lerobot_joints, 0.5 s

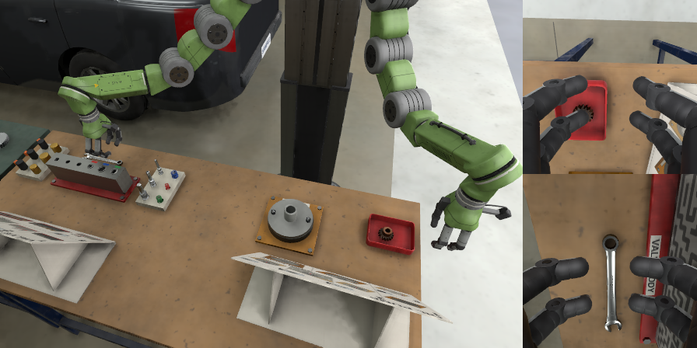R joints 53 45 -4 55 139 120 87, 418 -650 70, 0 1 -100, 100 -1 0, 32, tips 19 -24 131, 18 24 131, -18 24 131, -18 -24 130. L joints 27 20 32 60 60 -147 -148, 535 430 147, 0 0 -100, 100 -1 0, 40, tips 18 28 147, 18 -28 147, -18 -28 147, -18 28 147. Torso joints 840. Base. Camera 1052 140 885, -61 -21 -76, -28 96 -4
{"right_j1.pos": 53.4, "right_j2.pos": 45.1, "right_j3.pos": -3.9, "right_j4.pos": 55.3, "right_j5.pos": 139.5, "right_j6.pos": 119.5, "right_j7.pos": 86.7, "right_grip.pos": 25, "right_thumb_x.pos": 18.5, "right_thumb_y.pos": -23.9, "right_thumb_z.pos": 130.8, "right_index_x.pos": 18.4, "right_index_y.pos": 24.0, "right_index_z.pos": 130.6, "right_middle_x.pos": -18.4, "right_middle_y.pos": 23.8, "right_middle_z.pos": 130.6, "right_ring_x.pos": -18.4, "right_ring_y.pos": -24.2, "right_ring_z.pos": 130.2, "left_j1.pos": 27.4, "left_j2.pos": 20.1, "left_j3.pos": 32.4, "left_j4.pos": 59.9, "left_j5.pos": 59.8, "left_j6.pos": -147.4, "left_j7.pos": -148.1, "left_grip.pos": 32, "left_thumb_x.pos": 18.4, "left_thumb_y.pos": 28.0, "left_thumb_z.pos": 147.1, "left_index_x.pos": 18.4, "left_index_y.pos": -28.1, "left_index_z.pos": 146.5, "left_middle_x.pos": -18.4, "left_middle_y.pos": -28.2, "left_middle_z.pos": 146.8, "left_ring_x.pos": -18.4, "left_ring_y.pos": 27.8, "left_ring_z.pos": 146.8, "t1.pos": 840.5, "forward.pos": 0.0, "left.pos": 0.0, "turn_left.pos": 0.0}

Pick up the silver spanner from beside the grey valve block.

{"right_j1.pos": 53.3, "right_j2.pos": 46.4, "right_j3.pos": -6.9, "right_j4.pos": 50.6, "right_j5.pos": 144.9, "right_j6.pos": 109.5, "right_j7.pos": 92.2, "right_grip.pos": 25, "right_thumb_x.pos": 18.6, "right_thumb_y.pos": -24.0, "right_thumb_z.pos": 130.8, "right_index_x.pos": 18.4, "right_index_y.pos": 23.5, "right_index_z.pos": 130.4, "right_middle_x.pos": -18.4, "right_middle_y.pos": 24.5, "right_middle_z.pos": 130.5, "right_ring_x.pos": -18.4, "right_ring_y.pos": -24.3, "right_ring_z.pos": 130.2, "left_j1.pos": 27.4, "left_j2.pos": 20.1, "left_j3.pos": 32.5, "left_j4.pos": 60.0, "left_j5.pos": 59.8, "left_j6.pos": -147.4, "left_j7.pos": -148.1, "left_grip.pos": 32, "left_thumb_x.pos": 18.4, "left_thumb_y.pos": 28.1, "left_thumb_z.pos": 147.1, "left_index_x.pos": 18.4, "left_index_y.pos": -28.2, "left_index_z.pos": 146.5, "left_middle_x.pos": -18.4, "left_middle_y.pos": -28.3, "left_middle_z.pos": 146.7, "left_ring_x.pos": -18.4, "left_ring_y.pos": 27.7, "left_ring_z.pos": 146.6, "t1.pos": 840.5, "forward.pos": 0.0, "left.pos": 0.1, "turn_left.pos": 0.0}
